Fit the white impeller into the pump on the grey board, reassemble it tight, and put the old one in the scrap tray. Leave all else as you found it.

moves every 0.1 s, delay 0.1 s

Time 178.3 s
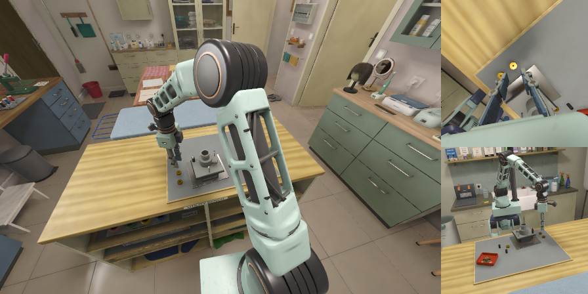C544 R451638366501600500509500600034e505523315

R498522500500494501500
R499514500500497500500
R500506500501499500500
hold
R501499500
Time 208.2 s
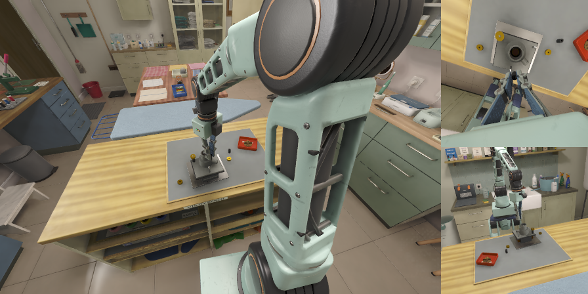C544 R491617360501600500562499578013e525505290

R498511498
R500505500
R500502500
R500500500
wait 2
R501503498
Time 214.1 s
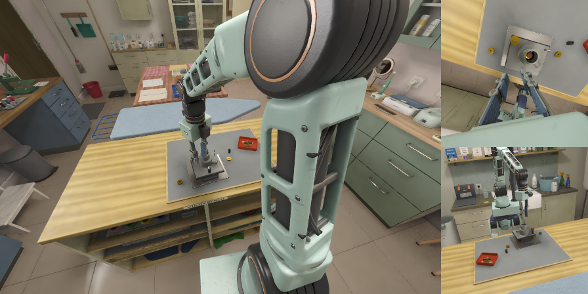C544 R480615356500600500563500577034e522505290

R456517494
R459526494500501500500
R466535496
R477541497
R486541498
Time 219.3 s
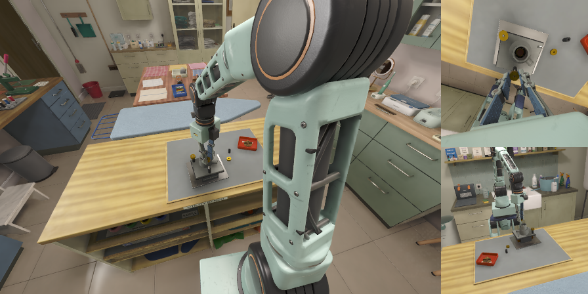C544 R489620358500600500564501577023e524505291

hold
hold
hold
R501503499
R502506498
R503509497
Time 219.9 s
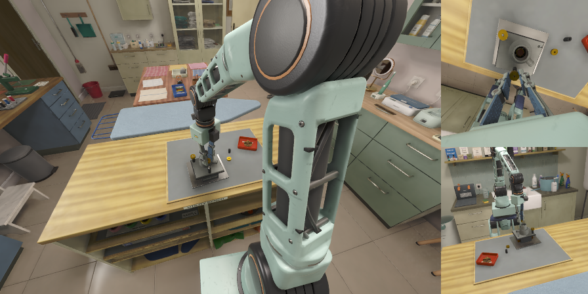C544 R489621358500600500563500577023e524506292

R503510497
R502509498
R500507500
hold
R500500500
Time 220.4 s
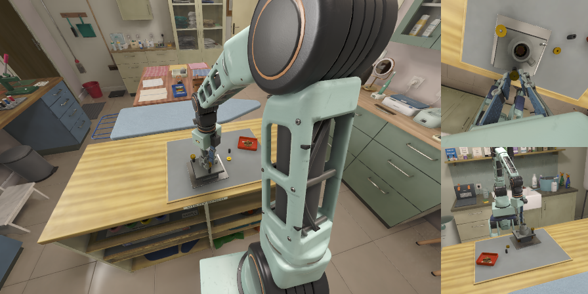C544 R490626357500600500563500577023e523506293

hold
hold
R500501500
R500502500
R500504500
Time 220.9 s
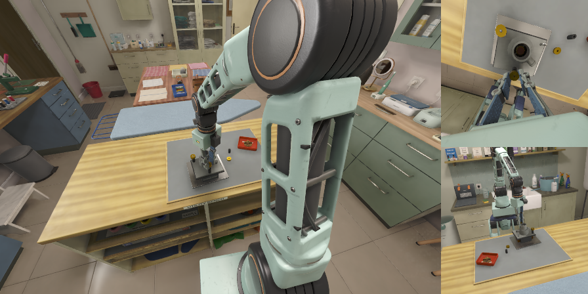C544 R490626357500600500563500577023e523506293

R500505500
R500505500
R500505500
R500506500
R500506500
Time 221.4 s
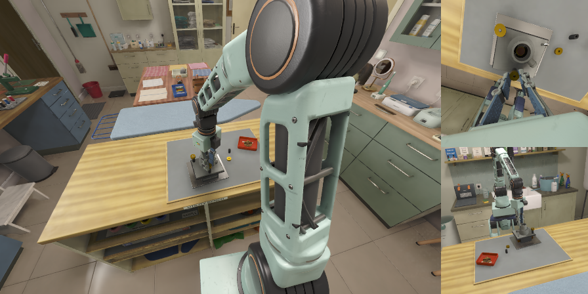C544 R490629357500600500563500577023e523507294

R500504500
R501502500
hold
hold
R501502500500521500500
R501502500500542500500
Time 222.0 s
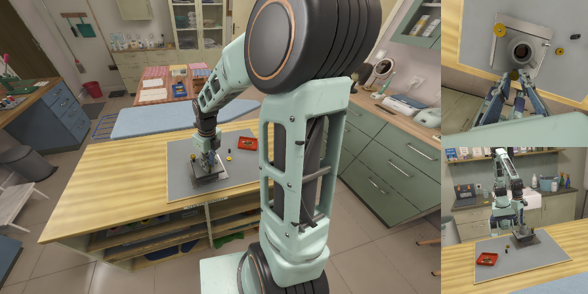C544 R490630357500600500566500575023e522507295

R501502500499550499500
R501502500499548500510
R501502500500530500505
R501502500500511500500
hold
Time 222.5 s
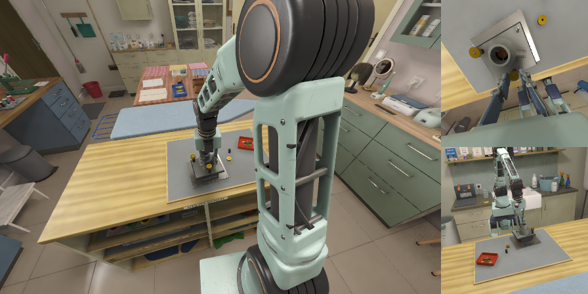C544 R490630357500600500599500514029e520507294

R499500500500499500500
R498498499500492500500
R497498497500486500500
R500498492500484500500
R504500488500486500500
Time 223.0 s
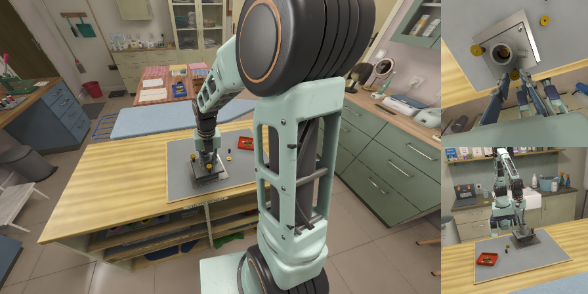C544 R490630356500600500597500526029e521506293

R507500492500492500500
R508500500
R503500510
R497500515
R495500518
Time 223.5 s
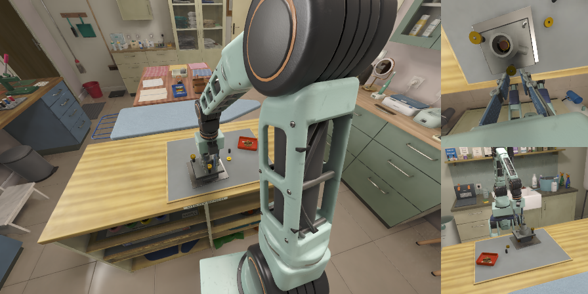C544 R492630356499600499593501536029e521507294

R496500518
R494500510
R494500502
R497500492
R502500486
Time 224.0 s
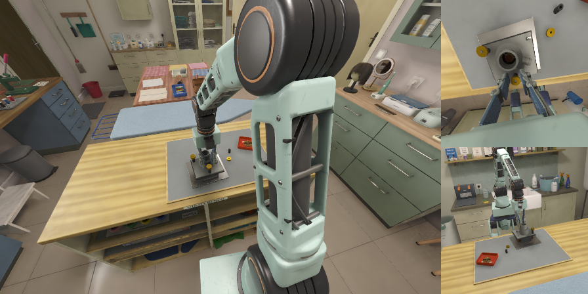C544 R489630360500600499594501535029e520508297

R505500483
R506500484
R507500490
R508500500
R503500510
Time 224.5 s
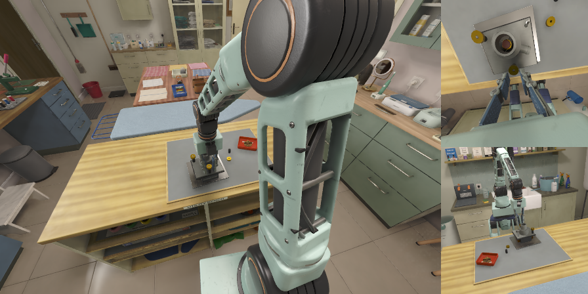C544 R491630353500600500593500536029e522506292

R497500515
R496500519
R495500517
R494500510
R494500502
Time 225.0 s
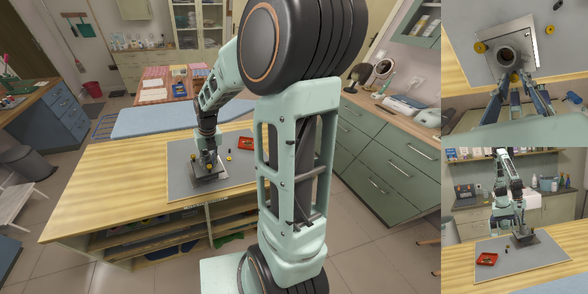C544 R490630360499600499593501536029e521508297

R497500492
R502500486
R506500483
R506500483
R507500491
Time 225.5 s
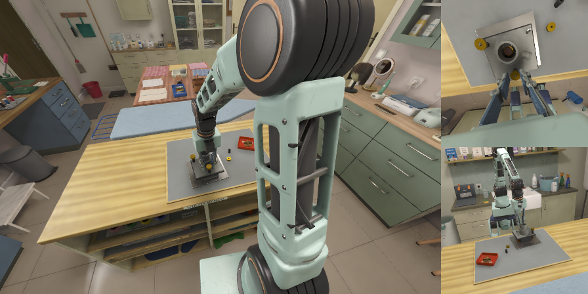C544 R490630356500600500593500535029e521507293

R507500500
R503500509
R497500514
R496500519
R496500517
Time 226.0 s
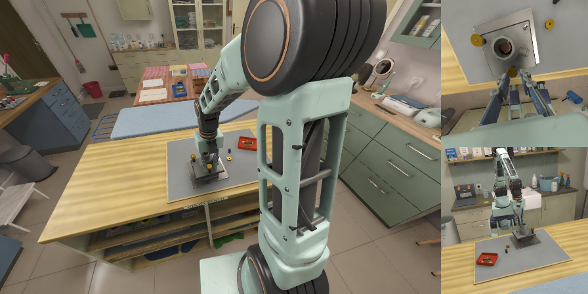C544 R491630356499600499593501536029e521507294

R495500510
R494500502
R497500493
R502500486
R505500483
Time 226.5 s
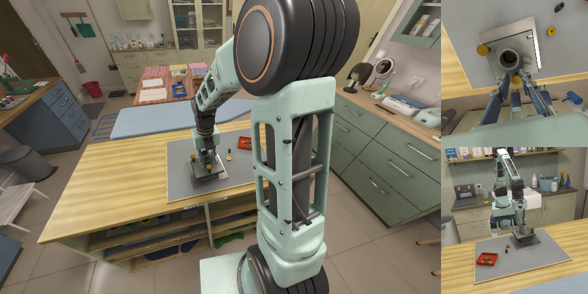C544 R489630359500600500594500535029e520508296

R505500484
R507500492
R507500499
R503500509
R498501514
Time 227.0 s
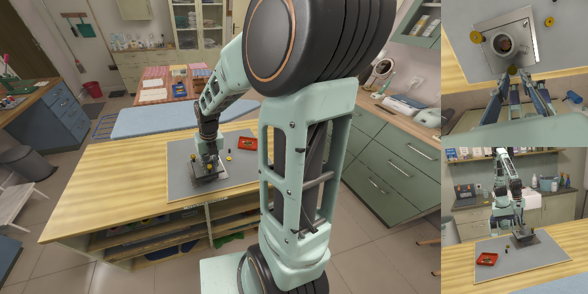C544 R492630354500600500593501536029e522506293

R496501519
R496501517
R494500510
R494500502
R497500493
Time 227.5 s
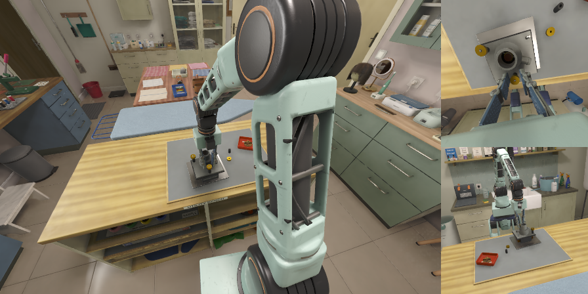C544 R489630360499600499593501535029e520508297

R502500486
R505500483
R505500483
R503500489
hold
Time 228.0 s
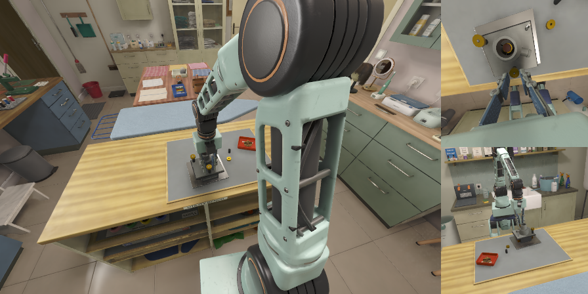C544 R491631353500600500594500535029e521506292

hold
R503500502
R505500505
R502500510
R497500514
